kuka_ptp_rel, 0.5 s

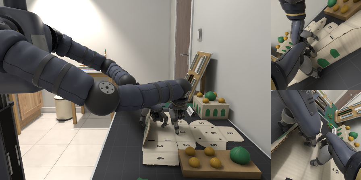R joints 58 7 -58 50 78 -64 -55, 616 23 15, 2 -1 -100, 13 99 0, 54, tips 6 -1 123, 12 94 124, 6 44 69, -10 41 61, -22 40 56. L joints 58 27 -85 101 23 -70 72, 533 29 15, 5 -1 -100, -98 18 -5, 43, tips 14 -6 115, 15 -84 117, 6 -44 75, -10 -41 65, -22 -39 58. Torso joints 675. Base. Camera 414 -756 378, 5 97 -24, 100 -6 -2

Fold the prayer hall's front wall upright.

R: PTP_REL {A1 -0.23, A2 0.61, A3 -0.18, A4 1.69, A5 -0.38, A6 -0.02, A7 1.09}
R: GRIP(39.9)
R: SET_thumb({thumb_x -0.3, thumb_y -1.1, thumb_z 0.1})
R: SET_index({index_x -0.1, index_y 1.4, index_z -0.3})
R: SET_middle({middle_x 0.3, middle_y -0.1, middle_z 2.8})
R: SET_ring({ring_x 0.1, ring_y -0.5, ring_z 1.0})
R: SET_little({little_x 0.4, little_y -0.9, little_z 2.1})
L: PTP_REL {A1 -0.68, A2 5.77, A3 -1.22, A4 16.36, A5 -12.14, A6 -5.84, A7 6.20}
L: GRIP(26.9)
L: SET_thumb({thumb_x 0.6, thumb_y -1.0, thumb_z -0.7})
L: SET_ring({ring_x 0.4, ring_y 0.5, ring_z 1.4})
L: SET_little({little_x -0.2, little_y 0.8, little_z 1.2})
